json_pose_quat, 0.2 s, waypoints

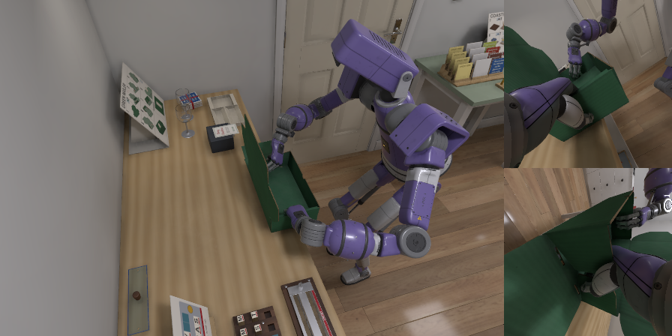R 500 -150 829, 70 -13 -71, 0 99 -17, 0, tips 16 41 125, 22 54 125, 5 51 125, -12 47 119. L 467 166 834, 0 -25 -97, 0 97 -25, 5, tips 16 -46 122, 21 -65 124, 5 -66 124, -13 -66 121. Base. Camera 781 787 1820, -17 -68 -71, -97 26 -2
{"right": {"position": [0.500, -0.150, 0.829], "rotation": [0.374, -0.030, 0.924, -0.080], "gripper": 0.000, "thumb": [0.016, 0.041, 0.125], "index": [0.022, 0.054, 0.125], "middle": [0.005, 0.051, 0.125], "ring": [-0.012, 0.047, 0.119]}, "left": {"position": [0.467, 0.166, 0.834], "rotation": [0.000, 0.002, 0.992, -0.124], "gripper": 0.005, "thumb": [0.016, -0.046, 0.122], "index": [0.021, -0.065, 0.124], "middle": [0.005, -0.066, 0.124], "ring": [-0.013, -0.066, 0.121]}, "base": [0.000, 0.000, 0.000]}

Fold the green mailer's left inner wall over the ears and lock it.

{"right": {"position": [0.501, -0.149, 0.825], "rotation": [0.369, -0.033, 0.925, -0.080], "gripper": 0.001, "thumb": [0.015, 0.072, 0.109], "index": [0.019, 0.034, 0.115], "middle": [0.005, 0.044, 0.121], "ring": [-0.011, 0.044, 0.118]}, "left": {"position": [0.467, 0.167, 0.817], "rotation": [0.000, 0.001, 0.992, -0.128], "gripper": 0.000, "thumb": [0.016, -0.053, 0.119], "index": [0.021, -0.060, 0.123], "middle": [0.004, -0.066, 0.124], "ring": [-0.012, -0.064, 0.121]}, "base": [0.000, 0.001, 0.000]}
